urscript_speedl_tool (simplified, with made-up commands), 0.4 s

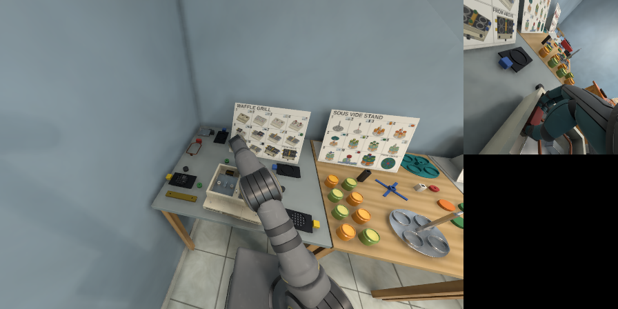R 125 622 467, -2 100 -5, 96 1 -29, 31, tips 12 15 105, 20 58 105, 5 59 105. Base. Camera 694, 0 71 70, 100 0 0

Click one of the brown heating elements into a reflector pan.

speedl(in_tool([0.001, -0.001, -0.033, 0.00, 0.00, 0.00]), a=5)
rq_move(204)
set_thumb([0.000, 0.000, 0.000])
set_index([0.000, 0.000, 0.000])
set_middle([0.000, 0.000, 0.000])
set_base([0.000, 0.000, 0.000])
